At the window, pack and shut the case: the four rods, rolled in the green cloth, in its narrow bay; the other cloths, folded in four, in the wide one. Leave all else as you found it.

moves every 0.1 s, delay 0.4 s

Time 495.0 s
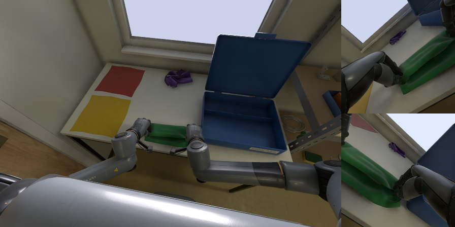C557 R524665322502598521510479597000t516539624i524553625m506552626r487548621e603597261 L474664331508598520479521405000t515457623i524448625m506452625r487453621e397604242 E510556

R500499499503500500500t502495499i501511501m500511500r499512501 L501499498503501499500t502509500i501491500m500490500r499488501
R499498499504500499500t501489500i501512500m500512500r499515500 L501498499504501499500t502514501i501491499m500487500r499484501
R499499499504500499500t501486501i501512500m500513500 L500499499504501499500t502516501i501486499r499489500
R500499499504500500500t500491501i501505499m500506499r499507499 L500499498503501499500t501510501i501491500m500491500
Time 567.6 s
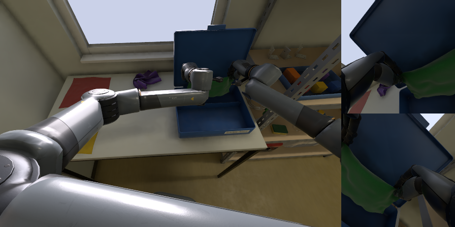C557 R579630390497594534481466592000t516539624i524553625m506550625r487548621e612580266 L526630388493594533519534408000t516462625i524446625m506448627r487452621e452587311 E510556

hold
hold
L499498499
hold
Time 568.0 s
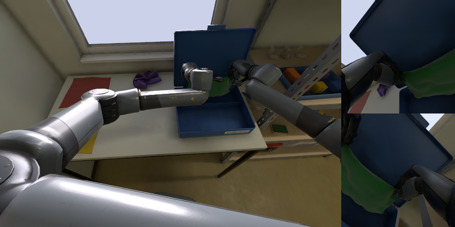C557 R579630390497594534481466592000t516539624i524553625m506550625r487548621e612580266 L526630388493594533519534408000t516462625i524446625m506448627r487452621e452587311 E510556

hold
hold
hold
hold
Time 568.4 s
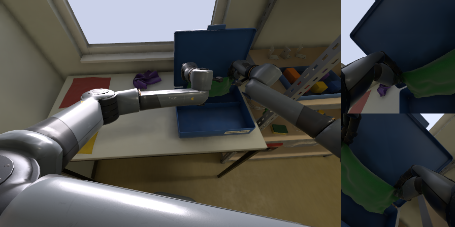C557 R579630390497594534481466592000t516539624i524553625m506550625r487548621e612580266 L526630388493594533519534408000t516462625i524446625m506448627r487452621e451587311 E510556

hold
hold
hold
hold
hold
